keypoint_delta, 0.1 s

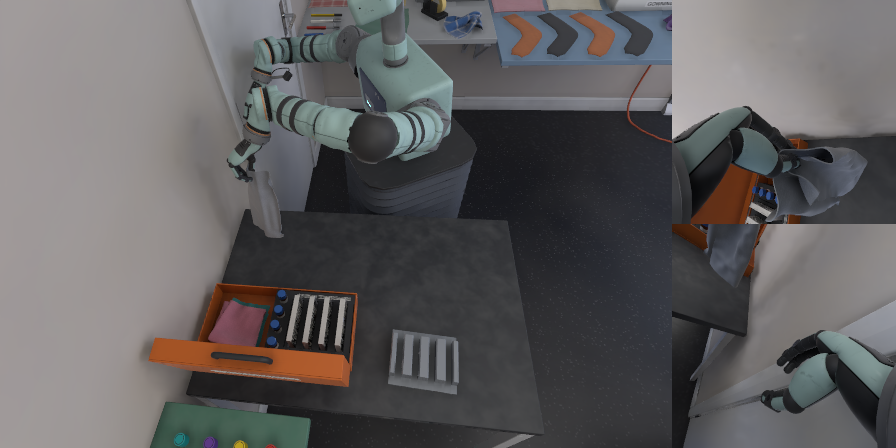R -310 788 1021, 0 100 0, -67 0 -74, 36, tips 13 15 104, 18 64 105, 3 64 105. L -282 698 675, 0 100 0, 82 0 58, 0, tips 12 -30 105, 17 -40 105, 3 -37 105. Base. Camera 1010, -6 80 59, 100 8 0

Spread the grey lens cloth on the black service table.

R500500500503500503497500497t500500500i500500500m500499500 L500500500t503478490i499514493m502506496 B500500500
